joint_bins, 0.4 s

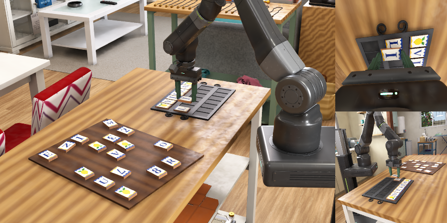R joints 37 46 88 1 46 77, 419 -349 57, -1 2 -100, 91 -42 -1, 55. Torso joints 456. Camera 353 1395 834, 7 -90 -43, -100 -7 -2

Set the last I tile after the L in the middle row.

136 140 116 131 131 112 96 128
